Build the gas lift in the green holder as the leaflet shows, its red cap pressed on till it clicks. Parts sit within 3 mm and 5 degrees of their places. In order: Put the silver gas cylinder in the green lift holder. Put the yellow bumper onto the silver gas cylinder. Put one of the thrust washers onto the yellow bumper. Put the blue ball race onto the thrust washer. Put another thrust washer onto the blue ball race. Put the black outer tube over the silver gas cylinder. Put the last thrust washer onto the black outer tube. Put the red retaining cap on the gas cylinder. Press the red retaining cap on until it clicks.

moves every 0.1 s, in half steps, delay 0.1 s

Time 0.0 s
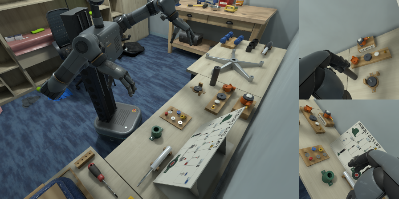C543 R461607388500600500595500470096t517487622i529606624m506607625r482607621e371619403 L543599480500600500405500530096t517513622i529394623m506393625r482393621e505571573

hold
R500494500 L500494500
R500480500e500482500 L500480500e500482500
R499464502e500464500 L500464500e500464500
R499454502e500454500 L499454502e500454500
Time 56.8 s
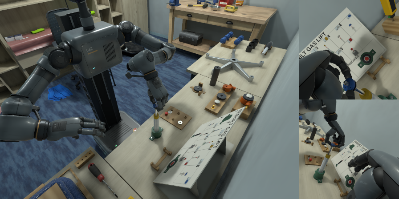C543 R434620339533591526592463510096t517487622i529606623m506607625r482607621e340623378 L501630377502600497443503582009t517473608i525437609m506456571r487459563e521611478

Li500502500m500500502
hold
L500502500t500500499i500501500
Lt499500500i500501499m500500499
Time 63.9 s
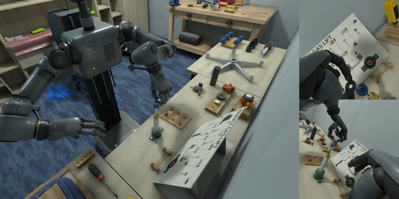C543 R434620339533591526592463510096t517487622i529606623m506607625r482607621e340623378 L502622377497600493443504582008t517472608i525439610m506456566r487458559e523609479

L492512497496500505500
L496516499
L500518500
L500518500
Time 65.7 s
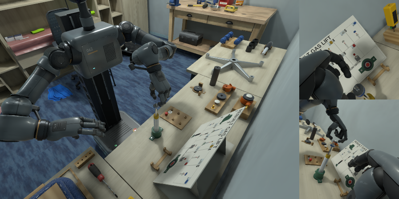C543 R434620339533591526592463510096t517487622i529606623m506607625r482607621e340623378 L502621377494599490443504582019t517479608i526430609m506456571r487459563e523610480

Lm500500503r500500503
Lm500500502
hold
Li500500501m500500501
Lt500502504i500496506m500500505
Lt500511512i501485514m500495522
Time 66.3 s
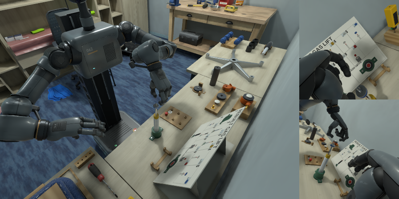C543 R434620339533591526592463510096t517487622i529606623m506607625r482607621e340623378 L502620377494599491443504582020t517478608i526428611m506457576r487459566e523609480

Lt500524515i502473514m500473542
Lt500529510i503471507m500448543
Lt500523502m500448525
Lt500512499m500463507
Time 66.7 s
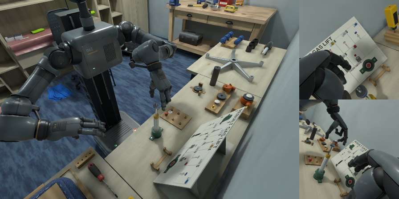C543 R434620339533591526592463510096t517487622i529606623m506607625r482607621e340623378 L502620377494599491443504582089t517508623i529395624m506411625r487459566e523609480

Lm500482500
Lm500492499
hold
hold
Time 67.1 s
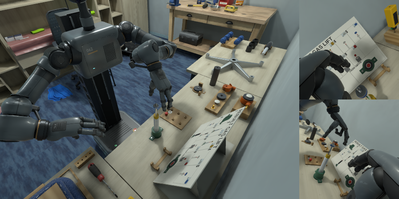C543 R434620339533591526592463510096t517487622i529606623m506607625r482607621e340623378 L502620377494599491443504582096t517513622i529394623m506393625r487459566e523609480

L521500520t500488502i499510502m500506500
L541502540t500483502i499515501m500511500
L558504559502502501500t500484501i499514501m500512500e520500569
L567506568t500490500i499510500m500512500
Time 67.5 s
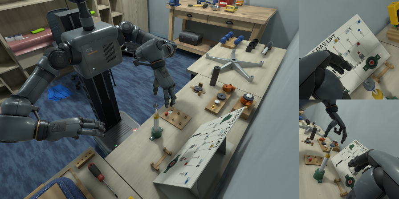C543 R434620339533591526592463510096t517487622i529606623m506607625r482607621e340623378 L510621385494599491444504583075t517497624i528408625m506403625r487459566e526610489

L572506572503502499500t500496500i500504500m500511500
L574506573t500498500i500503500m500505500
L572506572t500498500i500499500m500499500
L572506572503502499500t500494500i500501500m500500499
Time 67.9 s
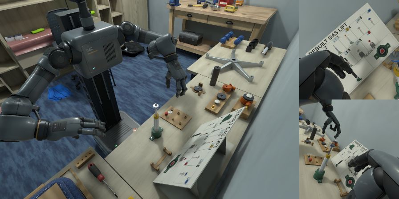C543 R434620339533591526592463510096t517487622i529606623m506607625r482607621e340623378 L526622401495600492445503583064t517493624i527413625m506411625r487459566e528610508

L574506573t500500499m500503500
L574506573503502499500t500496500i500502500m500504500
L574506573t500503500i500501500e489478579
L574506573501502498500
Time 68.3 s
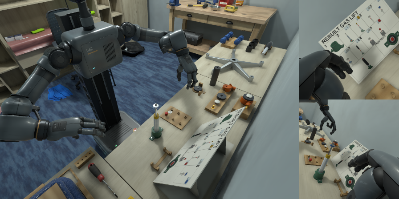C543 R434620339533591526592463510096t517487622i529606623m506607625r482607621e340623378 L542624417495600494446503584059t517490624i527414625m506414624r487459566e526607526

L572506572501502498500
L572506572503502499500
L574504573503502499500
L574506573
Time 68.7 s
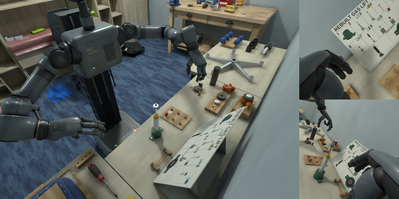C543 R434620339533591526592463510096t517487622i529606623m506607625r482607621e340623378 L558625433496600495448502585062t517492624i527414625m506414624r487459566e522602539

L573506570503502499500
L574506573
L574506573503502499500
L572506572
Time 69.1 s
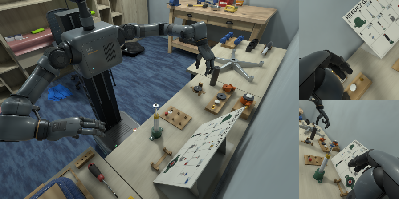C543 R434620339533591526592463510096t517487622i529606623m506607625r482607621e340623378 L574626449497600497449501586062t517492624i527414625m506414624r487459566e519600546

L572506572501502498500
L572506572501502498500
L574506573503502497500
L575506571
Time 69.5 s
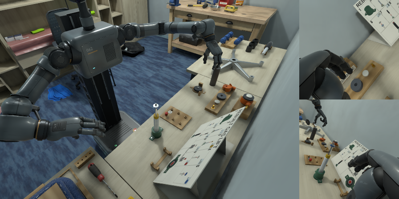C543 R434620339533591526592463510096t517487622i529606623m506607625r482607621e340623378 L590628465498600498450501587062t517492624i527414625m506414624r487459566e518600547

L573506570503502499500
L573508570
L571510570503502497500
L564514565
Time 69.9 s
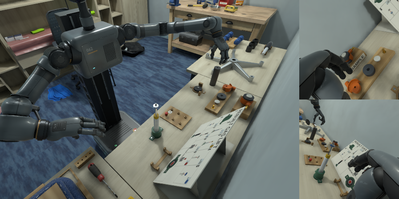C543 R434620339533591526592463510096t517487622i529606623m506607625r482607621e340623378 L606630480499600499452500588062t517492624i527414625m506414624r487459566e521600543

L545522546
L525532524
L509522510501500498500
hold
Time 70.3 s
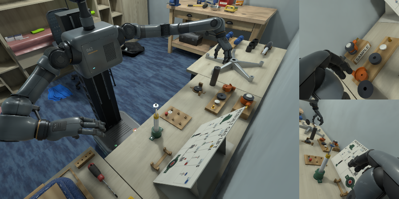C543 R435620339533591526593463510096t517487622i529606623m506607625r482607621e340623378 L613635487499600500452500588062t517492624i527414625m506414624r487459566e522602539

hold
L500500500
hold
L501504498
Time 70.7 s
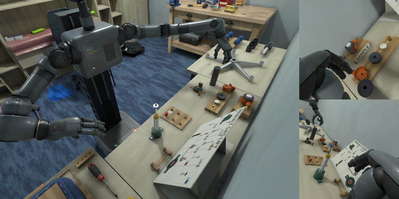C543 R434620339533591526592463510096t517487622i529606623m506607625r482607621e340623378 L613635487500600500452500588062t517492624i527414625m506414624r487459566e522602539

L494520492e498502506
L488542485500502500500
L487556483
L492558487
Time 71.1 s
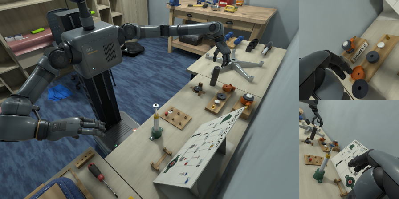C543 R434620339533591526592463510096t517487622i529606623m506607625r482607621e340623378 L611642485500600500453500588062t517492624i527414625m506414624r487459566e521604540

L496552492
L499538497
L498520499
hold
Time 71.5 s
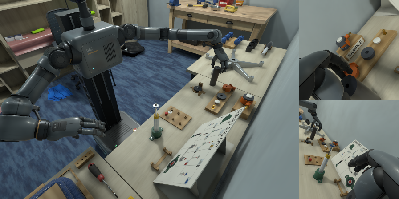C543 R434620339533591526593463510096t517487622i529606623m506607625r482607621e340623378 L611651483500600500453500588062t517492624i527414625m506414624r487459566e520608540

hold
L500500500
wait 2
Lt500495500i500504500m500505500
hold
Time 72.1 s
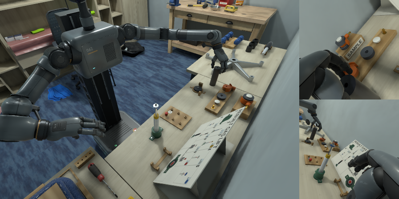C543 R434620339533591526593463510096t517487622i529606623m506607625r482607621e340623378 L611651484500600500453500588061t517492624i527414625m506415624r487459566e520608540

Li500504500m500505500
Lt500496500i500504500m500505500
Lt500496500i500505500m500505500
Lt500496500i500505500m500505500
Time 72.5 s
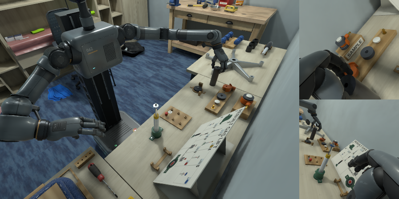C543 R434620339533591526593463510096t517487622i529606623m506607625r482607621e340623378 L611651483500600500453500588049t517487624i527420625m506422624r487459566e520608540

Lt500496500i499506500m500505500
Lt500496500i499506500m500505500
Lt500496500i499506500m500505500
Lt500496500i500503500m500501500
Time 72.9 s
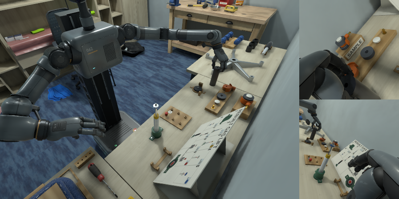C543 R434620339533591526593463510096t517487622i529606623m506607625r482607621e340623378 L611651483500600500453500588038t517482624i526427625m506428625r487459566e520608540

Lt500491499i500505499m500503499r500500499
Lt501481496i499509497m500508497r500500497
Lt502474493i499514496m500512496
Lm500512496r500500497
L500486500t503474493i499515497m500514496r500500497
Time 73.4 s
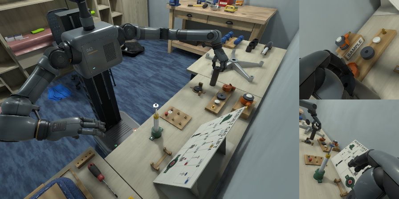C543 R434620339533591526593463510096t517487622i529606623m506607625r482607621e340623378 L611651483500600500453500588035t516479623i526428624m506428624r487459563e520608540

L500462500t503475493
L497438497r500500497
L490422492
L476424479t503474493r500499497
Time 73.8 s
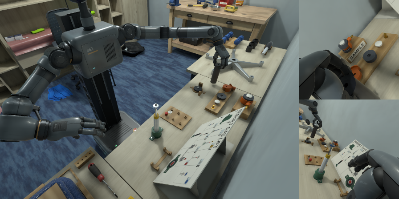C543 R435620339533591526593464510096t517487622i529606623m506607625r482607621e340623378 L610641483500600500453500588035t517480623i526429625m506429625r487459560e521604541

L459432460
L445446445e493474521
L436454435r500499499e494480517
L429460430502500501500e497486509
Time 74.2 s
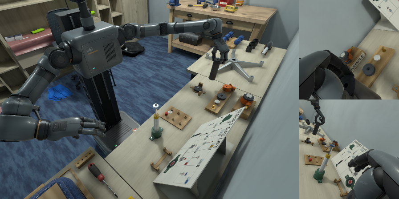C543 R435620339533591526593463510096t517487622i529606623m506607625r482607621e340623378 L599629472500600500453500588035t517480624i526429625m506429625r487458558e520599545

L427460430e498486506
L429460430
L432460429
L430460428
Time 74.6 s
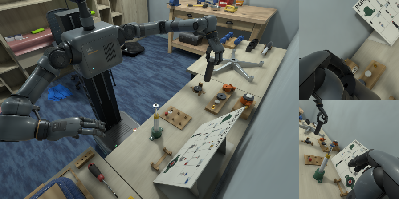C543 R434620339533591526593463510096t517487622i529606623m506607625r482607621e340623378 L584620456500600501453500588035t517480624i526429625m506429625r486458557e520597545

L429462430
L429460430
L430460428
L430462428
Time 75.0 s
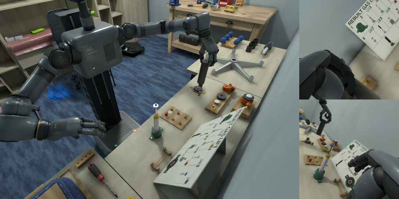C543 R434620339533591526593463510096t517487622i529606623m506607625r482607621e340623378 L569612440500600500453500588035t517480624i526429625m506429625r486458557e523596538

L431462431
L431460431
L430460428
L430460428
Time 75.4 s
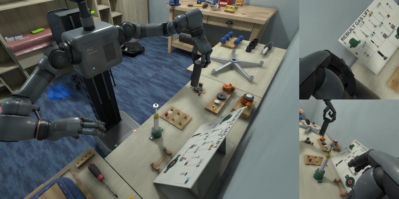C543 R435620339533591526593464510096t517487622i529606623m506607625r482607621e340623378 L554605425500600500453500588035t517480624i526429625m506429625r486458557e528596526

L428460428
L429460430
L429462430
L429460430
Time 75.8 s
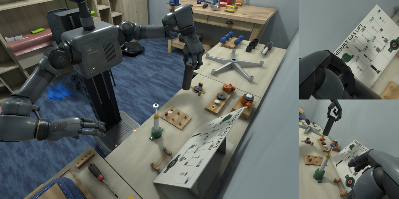C543 R435620339533591526593464510096t517487622i529606623m506607625r482607621e340623378 L538597409500600500453500588035t517480624i526429625m506429625r486458557e531594509

L431460431500500500500
L429460430
L429462430
L432466434
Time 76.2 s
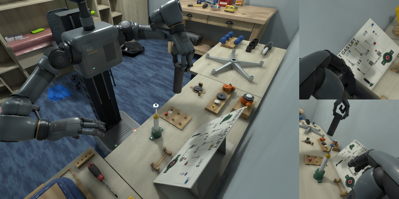C543 R434620339533591526593464510096t517487622i529606623m506607625r482607621e340623378 L523588393500600500452500588035t517480624i526429625m506429625r486458557e529589490

L435472437
L440480441
L445488445e476478443
L451494453e478482454
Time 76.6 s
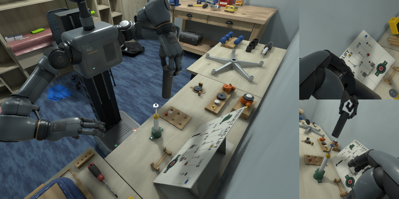C543 R434620339533591526593463510096t517487622i529606623m506607625r482607621e340623378 L510584380500600500452500588035t517480624i526429625m506429625r486458557e524583475

L458496462500500500500e479482463
L471496473e484488473
hold
hold
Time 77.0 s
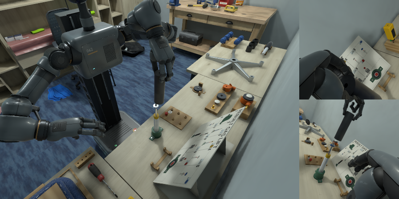C543 R434620338533591526592463510096t517487622i529606623m506607625r482607621e340623378 L503584373500600500452500588035t517480624i526429625m506429625r486458557e521581469

hold
L499498502
hold
hold
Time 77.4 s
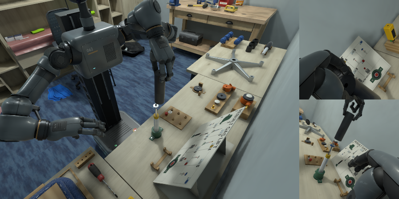C543 R434620339533591526593463510096t517487622i529606623m506607625r482607621e340623378 L504584374500600500452500588035t517480624i526429625m506429625r486458557e521581469

L497498501
L497498501
hold
hold
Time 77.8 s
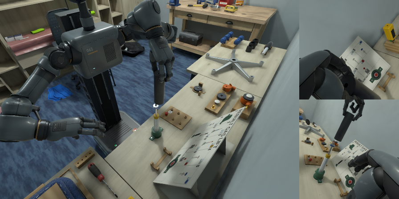C543 R434620339533591526593463510096t517487622i529606623m506607625r482607621e340623378 L503585374500600500452500588035t517480624i526429625m506429625r486458557e521581469

L489504507
L479512512
L479522512501500498500
L487526508
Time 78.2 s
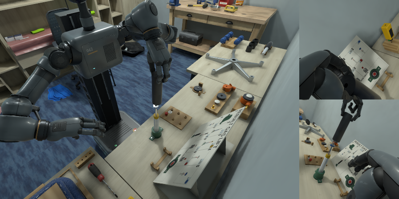C543 R434620339533591526593463510096t517487622i529606623m506607625r482607621e340623378 L500588375500600500453500588035t517480624i526429625m506429625r486458557e521583470

L495532502
L500534500
L499538502
L499540502
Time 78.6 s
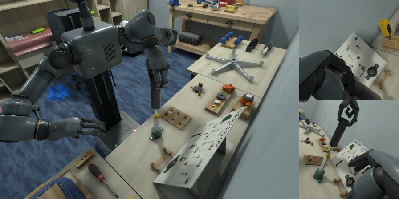C543 R434620338533591526593463510096t517487622i529606623m506607625r482607621e340623378 L499596375500600500453500588035t517480624i526429625m506429625r486458557e522588471

L500546500
L499556502
L499560502
L500560500
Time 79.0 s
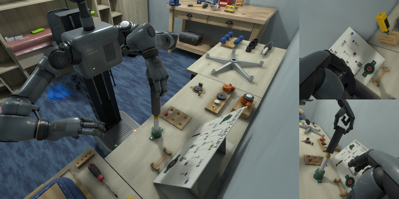C543 R434620339533591526593463510096t517487622i529606623m506607625r482607621e340624378 L499608375500600500453500588035t517480624i526429625m506429625r486458557e523594474

L500560500
L499558502
L499552502
L500544500
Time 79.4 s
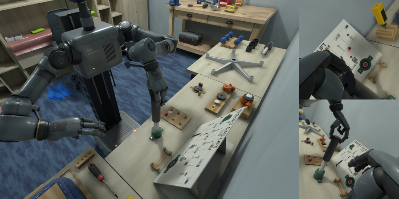C543 R434620339533591526593463510096t517487622i529606623m506607625r482607621e340623378 L499621375500600500453500588035t517480624i526429625m506429625r486458557e523601476

L500526500
hold
hold
hold
hold
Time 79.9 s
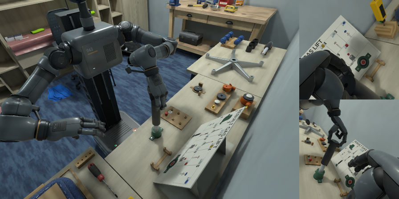C543 R434620339533591526593463510096t517487622i529606623m506607625r482607621e340623378 L499624375500600500453500588035t517480624i526429625m506429625r486458557e523603477

hold
L501494503
Le503490503
L501496503
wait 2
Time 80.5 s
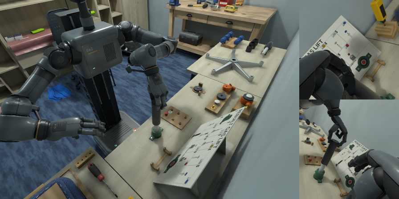C543 R434620339533591526592463510096t517487622i529606623m506607625r482607621e340623378 L500624376500600500453500588035t517480624i526429625m506429625r486458557e524602478

L497506501
L495512502
L497516503
L499514504
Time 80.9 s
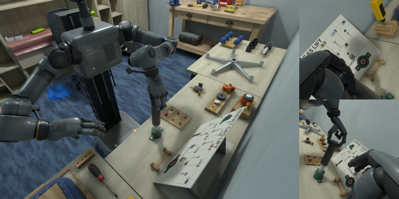C543 R434620339533591526593463510096t517487622i529606623m506607625r482607621e340623378 L499626376500600500453500588035t517480624i526429625m506429625r486458557e524603478

L499514502
L499512502
L497508501
hold
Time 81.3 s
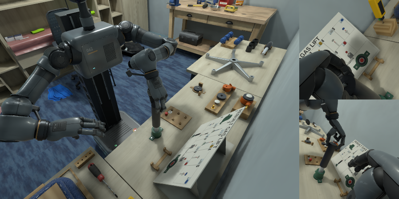C543 R434620339533591526593463510096t517487622i529606623m506607625r482607621e340623378 L499630376500600500453500588035t517480624i526429625m506429625r486458557e524605479

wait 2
L500502500t502486498i499507499m500507498
L500504500t500500501i500501500m500501500
Lt500501500i500499500m500499500
L499500502t500501500i500498500m500498500
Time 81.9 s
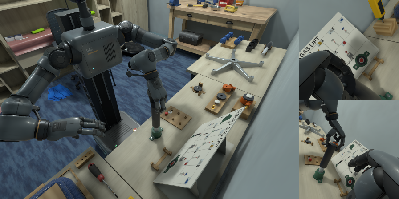C543 R434620339533591526592463510096t517487622i529606623m506607625r482607621e340623378 L499630376500600500453501588037t517482624i526428625m506429625r486458557e524605479

L500480500t500501499i500497500m500497500
L500456500t500502500i500497500m500497500
L499448502t500507500i501492500m500492500r500501503
L499454502t500509500i501489500m500489500r500501505
